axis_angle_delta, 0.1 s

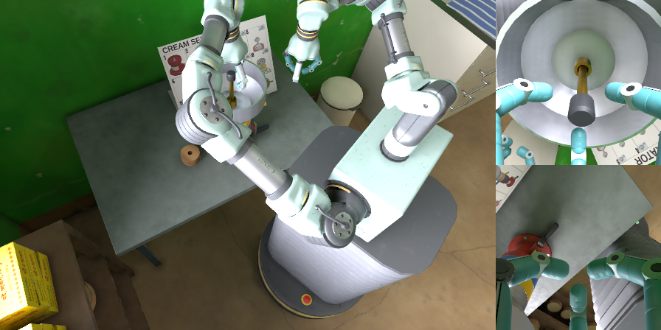R 390 -161 299, 0 0 -100, -99 12 0, 22, tips 0 -19 132, 16 9 132, -16 10 133. L 495 32 362, -3 -7 -100, 73 67 -7, 60, tips 0 38 140, 32 -18 139, -33 -19 140. Base. Camera 47 527 1055, 29 -38 -88, -76 -64 3

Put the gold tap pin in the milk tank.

right position: 0.0 0.0 0.0; rotation: -0.98 -0.18 0.01 0.1; thumb: 0.0 0.0 0.0; index: 0.1 -0.1 0.0; middle: 0.0 0.0 0.0
left position: -1.3 0.5 2.4; rotation: 0.31 -0.34 -0.89 0.1; gripper: 6.0; thumb: 0.0 -0.1 0.0; index: 0.0 0.0 0.0; middle: 0.0 0.0 0.0
base: 0.0 0.0 0.0
